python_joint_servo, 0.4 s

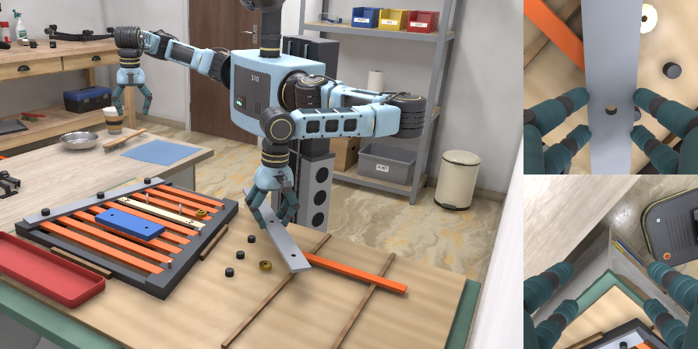R joints 112 64 -93 118 -74 100 75, 400 -240 198, 0 0 -100, -94 34 0, 60, tips 19 -38 131, 19 38 131, -19 37 131, -19 -38 131. L joints 80 104 -80 127 -88 88 5, 327 415 90, 1 0 -100, 95 -31 1, 34, tips 18 25 130, 19 -25 131, -19 -25 130, -19 25 130. Torso joints 658. Base. Camera 903 1178 587, -54 -75 -38, -82 57 4
right.servo_j([1.947, 1.120, -1.622, 2.064, -1.289, 1.742, 1.311])
right.gripper.move(0.060)
right.move_thumb(0.019, -0.038, 0.131)
right.move_index(0.019, 0.038, 0.131)
right.move_middle(-0.019, 0.037, 0.131)
right.move_ring(-0.019, -0.038, 0.131)
left.servo_j([1.400, 1.817, -1.405, 2.218, -1.539, 1.536, 0.087])
left.gripper.move(0.034)
left.move_thumb(0.018, 0.025, 0.130)
left.move_index(0.019, -0.025, 0.131)
left.move_middle(-0.019, -0.025, 0.130)
left.move_ring(-0.019, 0.025, 0.130)
torso.move(0.658)
base.move(0.000, 0.000, 0.000)

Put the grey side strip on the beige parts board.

right.servo_j([1.947, 1.118, -1.621, 2.062, -1.290, 1.742, 1.311])
right.move_index(0.019, 0.038, 0.132)
right.move_middle(-0.019, 0.038, 0.131)
left.servo_j([1.418, 2.222, -1.467, 2.282, -1.515, 1.499, 0.171])
left.gripper.move(0.019)
left.move_thumb(0.018, 0.011, 0.126)
left.move_index(0.019, -0.001, 0.122)
left.move_middle(-0.019, -0.002, 0.122)
left.move_ring(-0.019, 0.002, 0.122)
